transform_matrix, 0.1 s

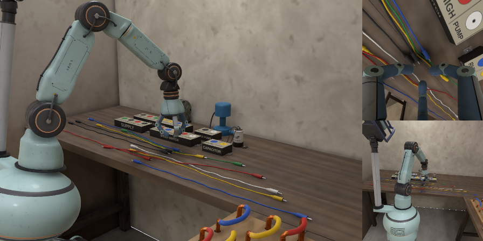R 398 -186 69, -1 -9 -100, 40 -91 8, 34, tips 0 -28 134, 20 12 133, -20 12 132. Base. Camera -747 -1244 560, 72 64 -26, 66 -75 -1
matrix: 0.916 0.401 -0.013 0.398 0.398 -0.913 -0.089 -0.186 -0.047 0.077 -0.996 0.069; gripper: 0.034; thumb: 0.000 -0.028 0.134; index: 0.020 0.012 0.133; middle: -0.020 0.012 0.132
base: 0.000 0.000 0.000

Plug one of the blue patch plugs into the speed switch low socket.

matrix: 0.922 0.387 -0.009 0.403 0.384 -0.919 -0.093 -0.189 -0.044 0.083 -0.996 0.065; gripper: 0.029; thumb: 0.000 -0.023 0.133; index: 0.019 0.011 0.133; middle: -0.019 0.011 0.132
base: 0.000 0.000 -0.001
